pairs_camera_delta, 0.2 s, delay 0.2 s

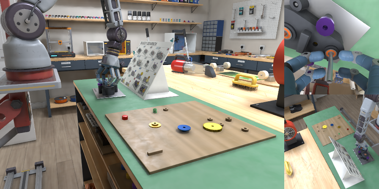R -178 -46 1018, -22 97 6, 77 21 -61, 25, tips 18 -21 131, 18 21 130, -18 20 130, -18 -20 130. Base. Camera 289, 0 -96 -27

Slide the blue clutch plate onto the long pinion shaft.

position x=+0 y=-22 z=-7 grip=-1 thumb thumb_x=+0 thumb_y=+0 thumb_z=+0 index index_x=+0 index_y=+0 index_z=+0 middle middle_x=+0 middle_y=+0 middle_z=+0 ring ring_x=+0 ring_y=+1 ring_z=+0 | base forward=+0 left=+0 turn_left=+0.0
